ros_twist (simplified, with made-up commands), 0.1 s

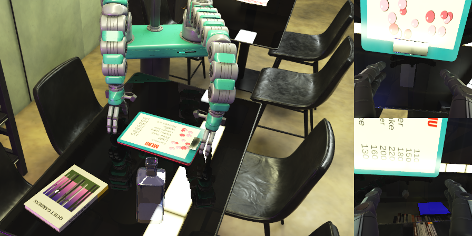R 665 -241 52, 13 3 -99, 90 -42 10, 126, tips 0 -75 145, 12 73 147, -12 74 146. L 819 99 43, -5 -8 -100, -89 46 1, 113, tips 0 66 145, 12 -64 147, -12 -65 147. Camera 1934 -291 1065, -77 18 -62, 18 98 6

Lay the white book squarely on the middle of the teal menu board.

right_twist: {linear: {x: 0.125, y: -0.078, z: 0.076}, angular: {x: -0.38, y: -0.20, z: 0.60}}
right_gripper: {position: 0.126}
right_thumb: {thumb_x: 0.000, thumb_y: 0.000, thumb_z: 0.000}
right_index: {index_x: 0.000, index_y: 0.000, index_z: 0.000}
right_middle: {middle_x: 0.000, middle_y: 0.000, middle_z: 0.000}
left_twist: {linear: {x: -0.025, y: 0.073, z: 0.041}, angular: {x: 0.06, y: -0.04, z: 0.00}}
left_gripper: {position: 0.114}
left_thumb: {thumb_x: 0.000, thumb_y: 0.000, thumb_z: 0.000}
left_index: {index_x: 0.000, index_y: 0.000, index_z: 0.000}
left_middle: {middle_x: 0.000, middle_y: 0.000, middle_z: 0.000}
